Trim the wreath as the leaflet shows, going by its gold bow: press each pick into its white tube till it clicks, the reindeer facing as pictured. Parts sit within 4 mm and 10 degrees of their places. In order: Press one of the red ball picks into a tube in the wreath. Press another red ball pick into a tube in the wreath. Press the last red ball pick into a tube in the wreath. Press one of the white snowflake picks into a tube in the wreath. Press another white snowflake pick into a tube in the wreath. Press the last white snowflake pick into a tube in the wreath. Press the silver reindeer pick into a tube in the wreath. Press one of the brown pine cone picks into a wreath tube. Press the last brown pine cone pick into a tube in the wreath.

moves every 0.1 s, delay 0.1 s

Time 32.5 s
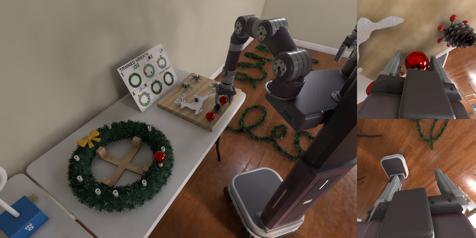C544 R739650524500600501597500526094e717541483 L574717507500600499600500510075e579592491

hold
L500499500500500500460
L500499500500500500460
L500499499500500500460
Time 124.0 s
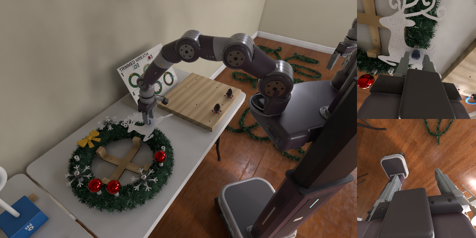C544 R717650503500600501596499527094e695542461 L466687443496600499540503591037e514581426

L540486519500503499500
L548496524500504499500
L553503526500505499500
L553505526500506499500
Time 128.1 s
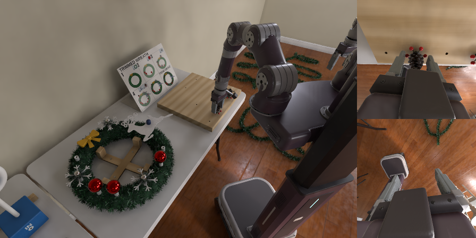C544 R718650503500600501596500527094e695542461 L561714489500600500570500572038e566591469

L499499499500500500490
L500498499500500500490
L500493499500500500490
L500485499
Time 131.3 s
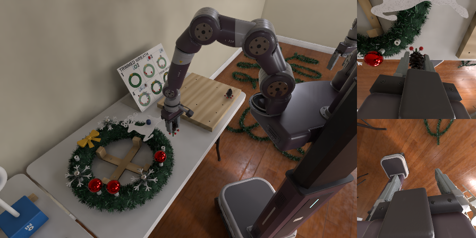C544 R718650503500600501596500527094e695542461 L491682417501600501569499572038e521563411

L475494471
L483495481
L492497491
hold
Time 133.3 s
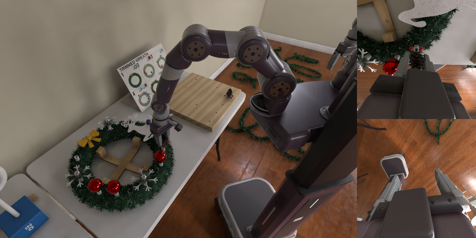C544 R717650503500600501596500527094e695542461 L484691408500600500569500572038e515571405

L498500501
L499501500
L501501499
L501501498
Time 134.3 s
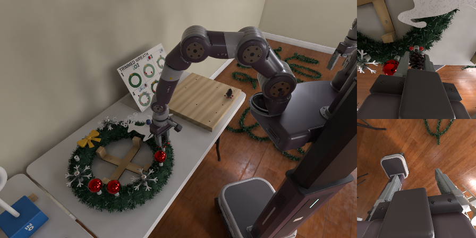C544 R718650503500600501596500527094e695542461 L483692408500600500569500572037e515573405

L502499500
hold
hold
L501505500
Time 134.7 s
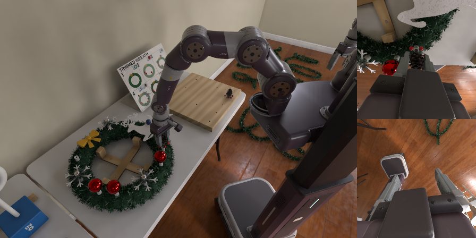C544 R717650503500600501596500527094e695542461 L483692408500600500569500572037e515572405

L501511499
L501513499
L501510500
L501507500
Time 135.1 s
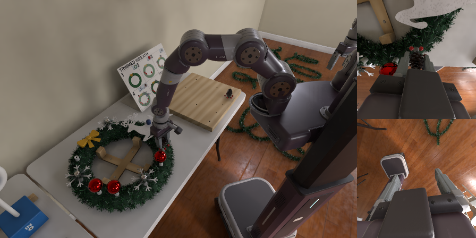C544 R717650503500600501596500527094e695542461 L483696408500600500569500572038e514576405

L501506500
hold
hold
L502502500
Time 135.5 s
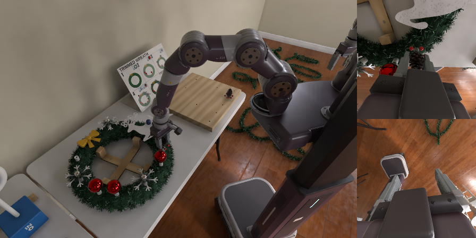C544 R718650503500600501596500527094e695542461 L483696408500600500569500572037e513577405

L502499500
L502496500
L501494500
L502493500
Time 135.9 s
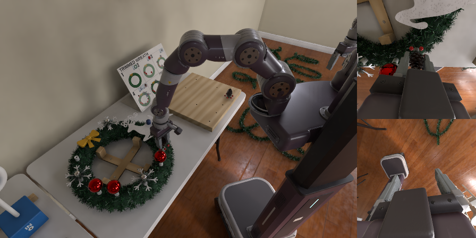C544 R717650503500600501596499527094e695542461 L483696408500600500569500572037e514576405

L502495500
hold
hold
L501501500
L501503500499500501515
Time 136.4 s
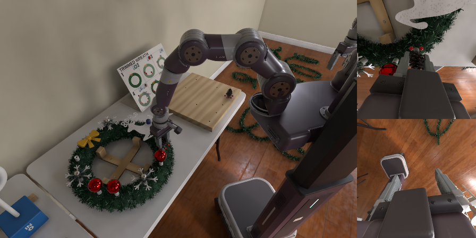C544 R717650503500600501596499527094e695542461 L483695408501600500569499572037e514575405

L501502500
L501501500500500500500
hold
L500498499
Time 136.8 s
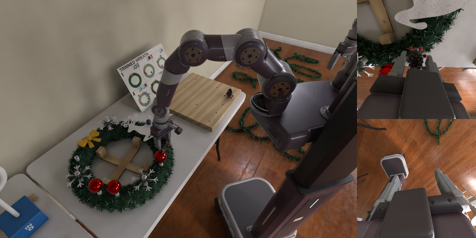C544 R718650503500600501596500527094e695542461 L484696409500600500569500572052e514576406

L500488499
L501477500
L504466503
L508460507
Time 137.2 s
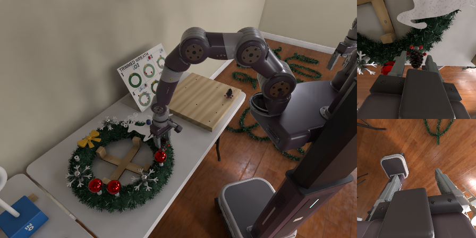C544 R717650503500600501596499527094e695542461 L483692409500600500569500572052e515573405

L516467518
L525480529
L532493538
L536500542500500499505
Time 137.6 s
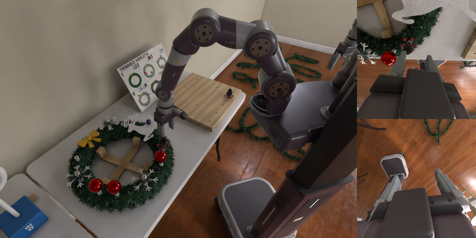C544 R718650503500600501596499527094e695542461 L490679416499600500569501572052e522561410

L537504543
L538506543
L537507543
L538507543
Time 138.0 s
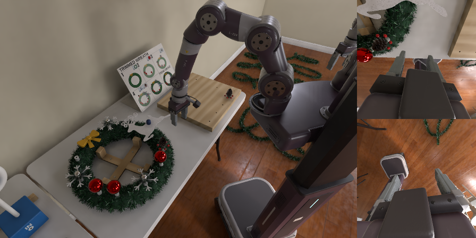C544 R718650503500600501596499527094e695542461 L507681435500600499569501573057e531559426

L538506543
L538506543
L538507543
L537507543
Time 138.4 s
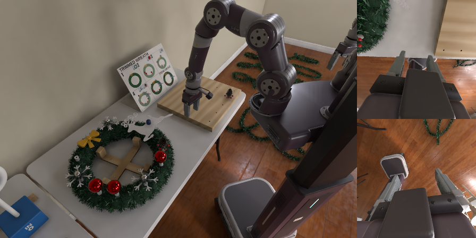C544 R718650503500600501596499527094e695542461 L520683451500600499569501572057e538560437

L537507543
L537506544
L537507543
L537507543501501500500
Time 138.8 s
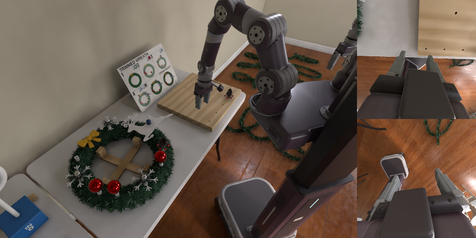C544 R718650503500600501596499527094e695542461 L538686471500600499569501572057e552564453

L537507544
L537506543
L537506543
L537507543
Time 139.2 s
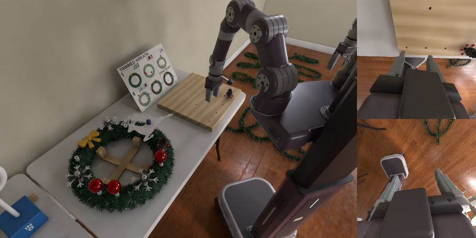C544 R718650503500600501596500527094e695542461 L552689487499600499569501572057e561568461

L537507543
L537507543
L537507544
L536507543
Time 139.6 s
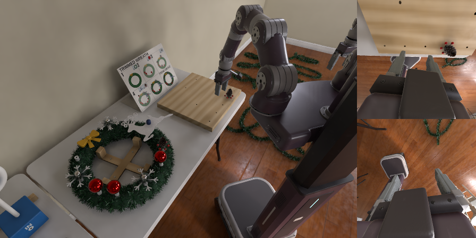C544 R718650503500600501596500527094e695542461 L567692505499600499570501572057e573576469

L535506541
L532506537
L524504528
L516503519
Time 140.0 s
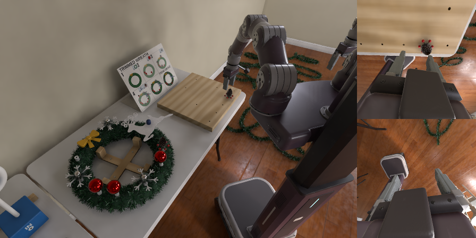C544 R718650503500600501596500527094e695542461 L583695523500600499570501572057e584589475

L508501509
L502500503
hold
hold
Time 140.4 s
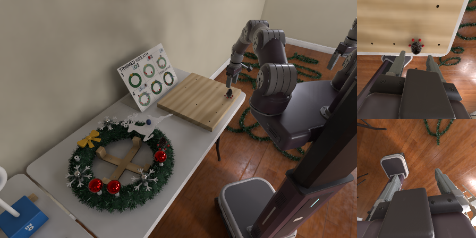C544 R718650503500600501596500527094e695542461 L587695527500600499570501572057e585591476

hold
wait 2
L498500498
hold
hold
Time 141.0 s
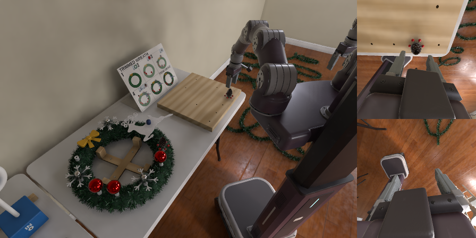C544 R718650503500600501596500527094e695542461 L586695527500600500570500572057e585591476

hold
L501512498
L501526497
L501536497
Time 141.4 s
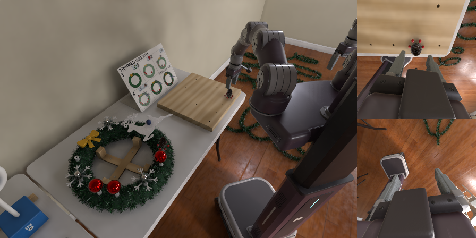C544 R718650503500600501596500527094e695542461 L587699527500600500570500572057e585593476

L500537499
L499530499
L499519499
L500508499
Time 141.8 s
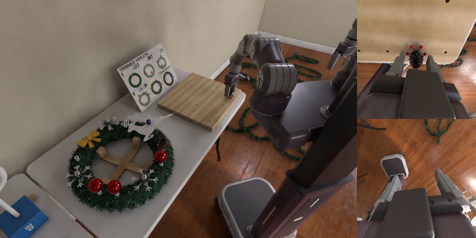C544 R718650503500600501596500527094e695542461 L587713527500600499570501572057e585607476

L500502499
hold
L499499499500500500460
L499499499500500500460
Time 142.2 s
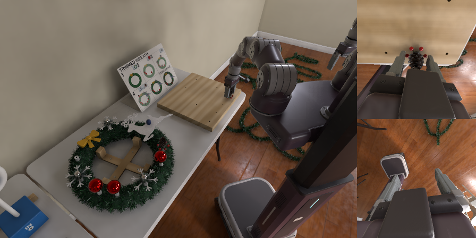C544 R718650503500600501596500527094e695542461 L587714527500600500570500572057e585609476

L499499499500500500460
L500499499500500500490
L500498499500500500490
L500492499501500500490
L499484499
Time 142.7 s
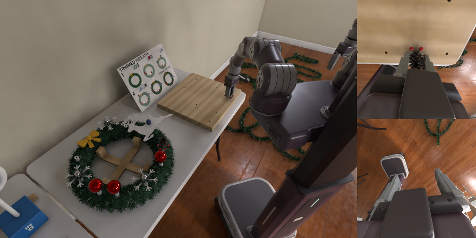C544 R718650503500600501596500527094e695542461 L587714527500600499570501572038e585609476

L499476498
L499470498
L500469499
L500474499
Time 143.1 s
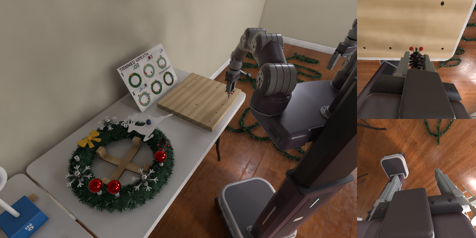C544 R718650503500600501596500527094e695542461 L587704527500600501570500572038e585599476

L499485499
hold
hold
hold
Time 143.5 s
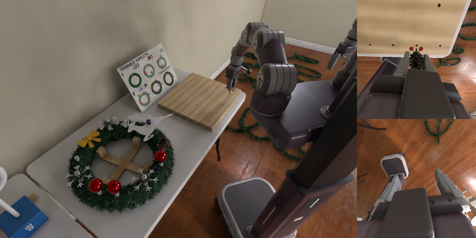C544 R718650503500600501596500527094e695542461 L587699527500600500570500572038e585594476

L492495498500499500500
L482491496500498500500
L468485495500496500500
L458481494500493500500
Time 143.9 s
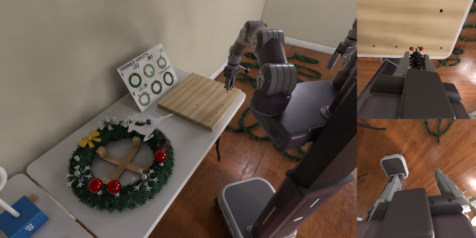C544 R718650503500600501596500527094e695542461 L582696526500600500568500573038e583592476

L453479493499491500500
L452478493499490500500
L451478494500489500500
L451478493500489500500
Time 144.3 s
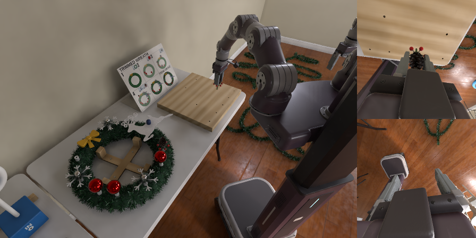C544 R718650503500600501596500527094e695542461 L562688525501600500558500581038e572585474

L451478493500490501500
L451478493500490501500
L454480494499491501500
L458481494499493500500
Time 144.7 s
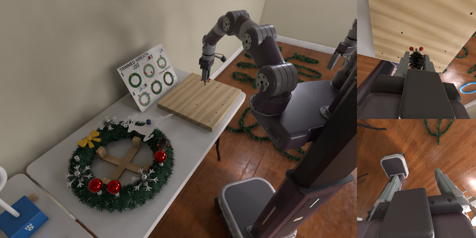C544 R718650503500600501596500527094e695542461 L542679522500600500545500589038e561580470

L469486496500496500500
L479491497500497500500
L490495498
hold
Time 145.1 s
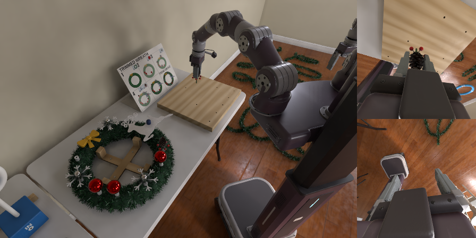C544 R718650503500600501596500527094e695542461 L530674521501600499540500592038e553580468

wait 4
L501499499
hold
hold
hold
B501502502
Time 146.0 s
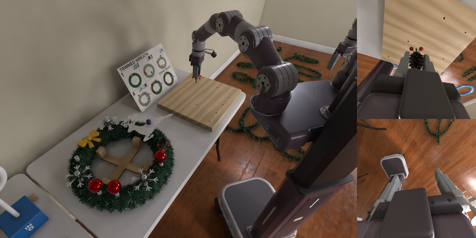C544 R718650503500600501596500527094e695542461 L530674522500600499540500592038e553580468

B502509509
B505518519
B507529530
L495501498 B510538540
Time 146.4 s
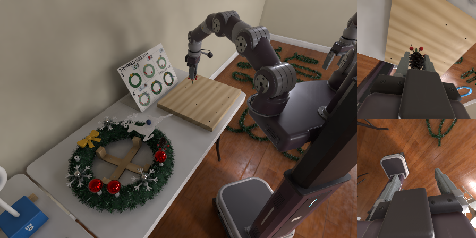C544 R710650506500600501595500530094e689542462 L522673518500600499536501593038e548580466

B511547549
B512554556
B513561562
B514564566
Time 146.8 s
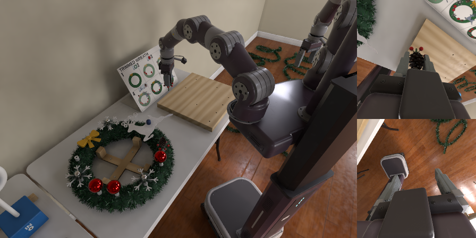C544 R671650515500600501590500544094e661542468 L483674498501600499522500598038e520580452

B515568570
B515569572
B515569572
B514567570
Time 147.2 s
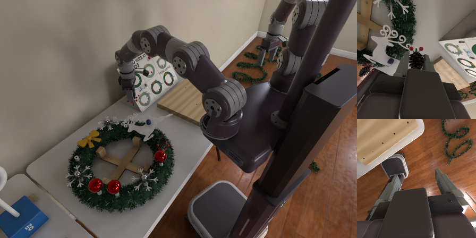C544 R617650517500600501579500561094e618542469 L436674463501600500502500600038e483580426

B514564567
L503498498500500501500 B513560563
L502498499 B512554556
B511546548
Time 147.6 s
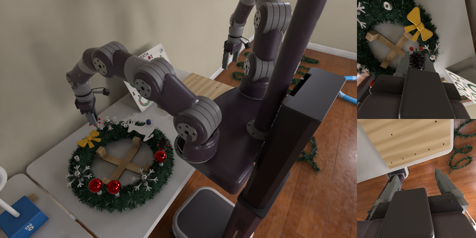C544 R568650509500600501566499575094e576542463 L401674422501600500483500598038e453579393

B510537539
B507528530
B504518519
B502509509
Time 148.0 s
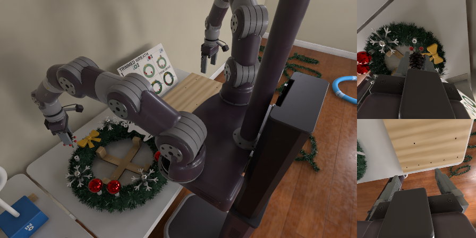C544 R541650501500600501558499582094e552542455 L384674396501600500472500596038e438579371

L503498501
hold
hold
hold
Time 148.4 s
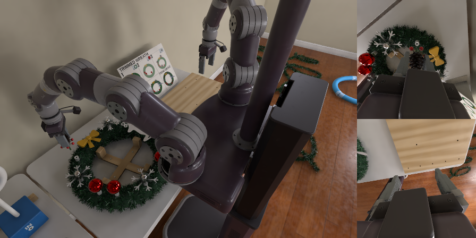C544 R539650501500600501557500582094e549542453 L384674394500600500472500596038e436579368

hold
hold
hold
hold
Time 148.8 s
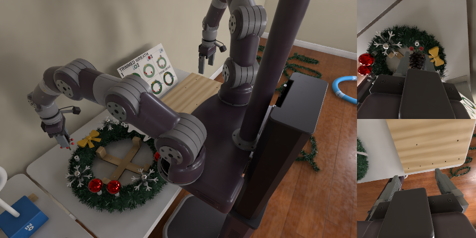C544 R539650500500600501557500582094e549542453 L383674394500600500472500596038e436580368

L503514501
L503528503
L502528502
L501520500
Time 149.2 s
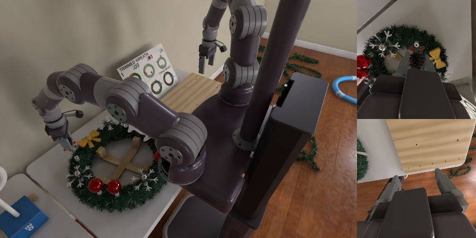C544 R539650500500600501557500582094e549542453 L384681395501600499471501596038e435584369

L501516499
L502514499
L500511499
L498508499
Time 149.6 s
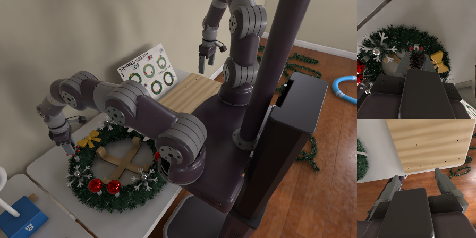C544 R539650500500600501557500582094e549542453 L384688395501600500472501596038e434590370

L500505497
L504503497
L504503499
L503500502
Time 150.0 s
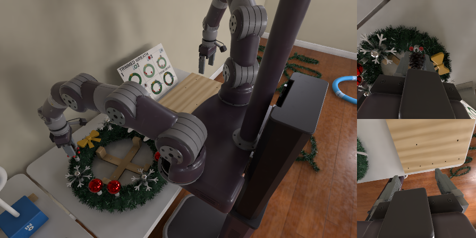C544 R539650501500600501557500582094e549542453 L384690395500600500472500596038e434591370

L501500502
L499499502
L498500500
L497500498
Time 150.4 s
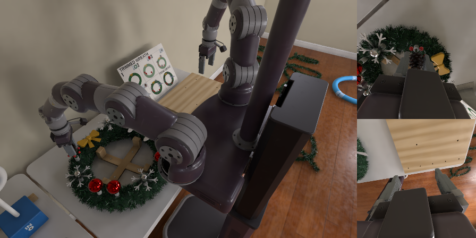C544 R539650500500600501557500582094e549542453 L384691396501600499472501596038e434592370

L500501497
L502502498
hold
L502500499
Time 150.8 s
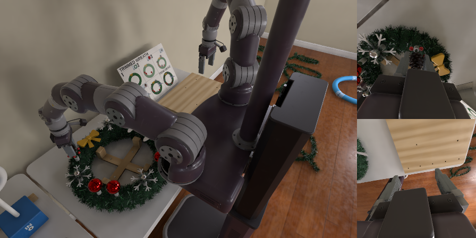C544 R539650501500600501557500582094e549542453 L384692395500600500472500596038e434593370

hold
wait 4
L501499498
hold
hold
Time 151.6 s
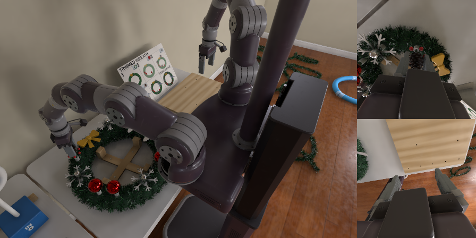C544 R539650501500600501557500582094e549542453 L384692395500600500472500596038e434593370

hold
L501505499
L501511499
L501513499
L500510499
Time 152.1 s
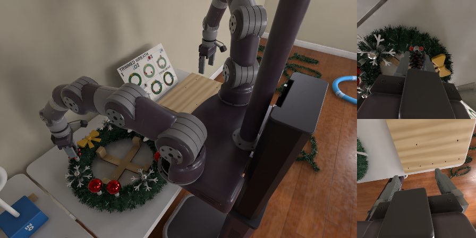C544 R539650500500600501557500582094e549542453 L384695395501600500472501596038e433596370

L501507499
L501506499
L501507499
L501506499
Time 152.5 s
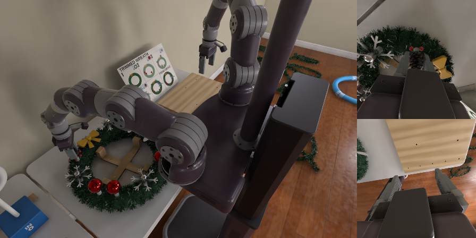C544 R540650500499600501557500582094e549542453 L384696395500600500472500596038e433598370

L501503499
L501499499
L501496499
L501494499
